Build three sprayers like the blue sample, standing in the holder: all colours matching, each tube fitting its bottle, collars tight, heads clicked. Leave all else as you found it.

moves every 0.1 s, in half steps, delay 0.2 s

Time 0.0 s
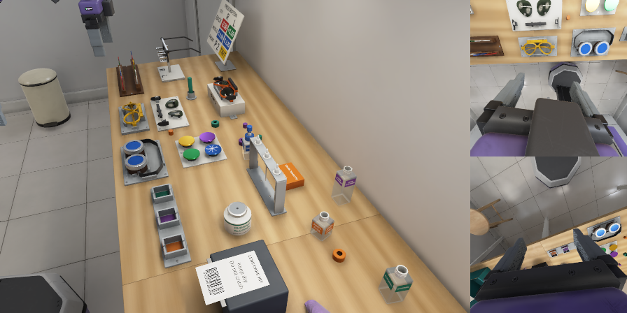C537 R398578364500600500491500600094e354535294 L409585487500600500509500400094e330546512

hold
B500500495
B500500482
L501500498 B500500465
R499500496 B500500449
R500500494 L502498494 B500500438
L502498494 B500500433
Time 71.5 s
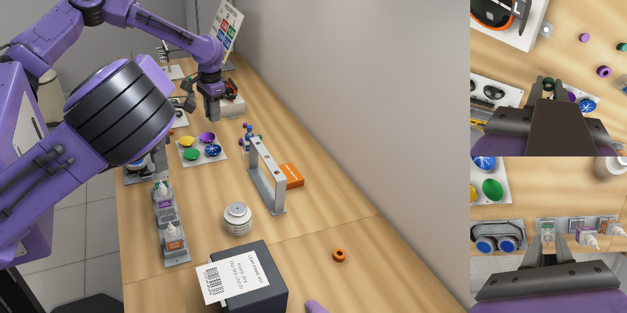C537 R457623406503600501545499411039e470543327 L480639482501600500560500420025e402554491

R602496451499490502500 L462442391499434502500e484430457
R612508446500490500500 L460456384499432502500e488430448
R617514445500488500500 L457468379499428502500e493430439
R617516445500488500500 L456474376497426501500e496432429
R615516445500488500500 L456478376497424501500e496434421
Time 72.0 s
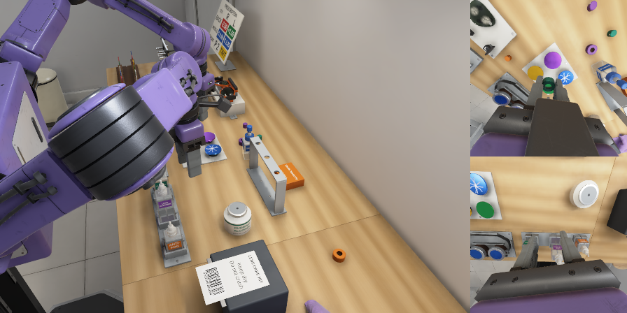C537 R480621395501600501552500414045e472545314 L472626457500600501592500460025e398538481

R615516445498490499500 L456480376497424501500e494438414
R615514445498490499500 L457478374499426502500e492442407
R616514447498488499500 L457478374500426500500e490446402
R616514447500488500500 L457478374500426500500e485452398
R615516445500488500500 L457482381497428501500
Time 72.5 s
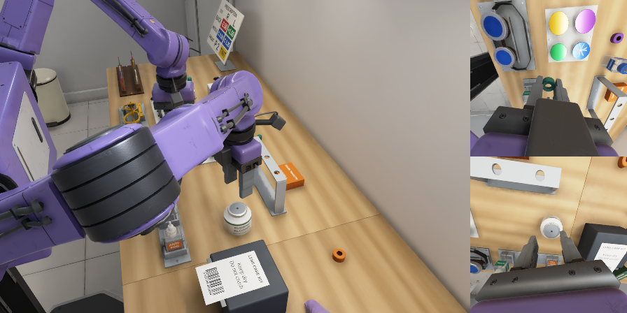C537 R507625383500600501559500420045e474551307 L462621429500600501598500518025e397523461

R615516445501488498500 L464492398497438501500
R614518447501488498500 L473504422497452501500
R613526450499488497500 L484514451498472499500e495492444
R612534452498490499500 L493516477500486500500
R605542454498490499500 L498512493
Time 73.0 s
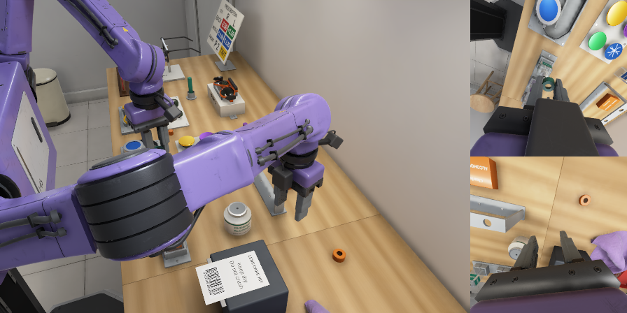C537 R533629370500600501567501426045e478558309 L454620408500600500581500559025e394517442

R596548458501490498500
R574552467501492498500
R551550479
R528540490
R511528497
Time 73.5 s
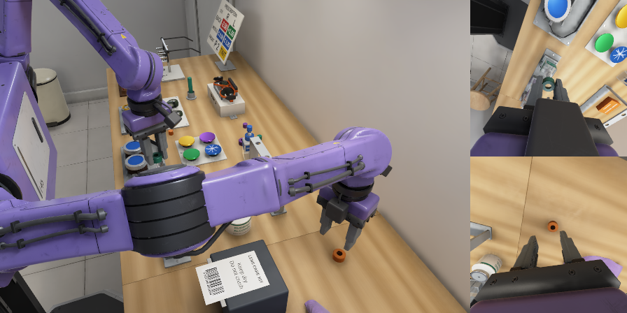C537 R553640361499600501572501430045e483570318 L454621407500600501580499560025e394517439

R501514503
hold
hold
hold
L500506500
L500514500
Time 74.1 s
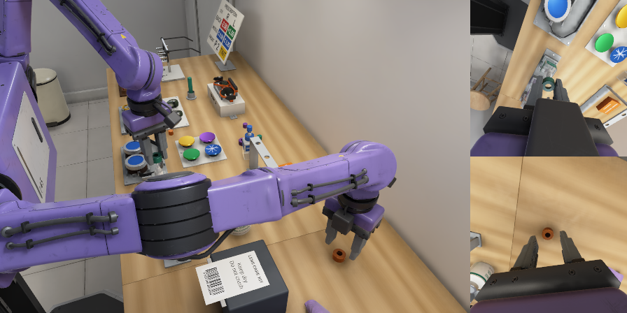C537 R554644360500600500572500430045e483572319 L454621407500600501580499560025e394517439

L501524503
L501528503
L501530503
L500528500
L500524500
